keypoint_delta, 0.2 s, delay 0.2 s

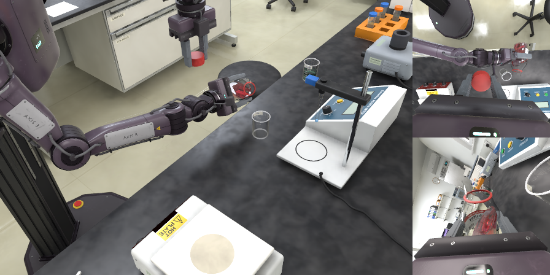R 81 664 977, 74 14 65, 25 85 -47, 69. L -56 466 833, 0 100 0, 77 0 64, 40. Camera 766, -4 66 75, 100 6 0

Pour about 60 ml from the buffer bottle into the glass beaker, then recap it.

R505508490504498493494489514 L500500500493500494507500507
